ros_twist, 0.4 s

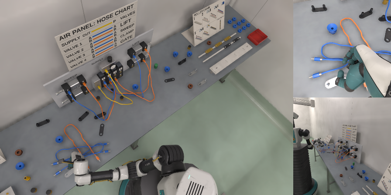R 555 -272 943, 51 25 -83, -11 -93 -34, 10, tips 18 29 106, 18 65 108, 6 44 74, -10 40 66, -21 39 59. Base. Camera 251 -63 2301, -16 -41 -90, -98 14 11

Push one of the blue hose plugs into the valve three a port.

twist: {linear: {x: 0.111, y: -0.050, z: -0.067}, angular: {x: -0.59, y: 0.07, z: 0.50}}
gripper: {position: 0.011}
thumb: {thumb_x: 0.000, thumb_y: 0.000, thumb_z: 0.000}
index: {index_x: 0.000, index_y: 0.000, index_z: 0.000}
middle: {middle_x: 0.000, middle_y: 0.000, middle_z: 0.000}
ring: {ring_x: 0.000, ring_y: 0.000, ring_z: 0.000}
little: {little_x: 0.000, little_y: 0.000, little_z: 0.000}
cmd_vel: {linear: {x: 0.000, y: 0.000}, angular: {z: 0.000}}
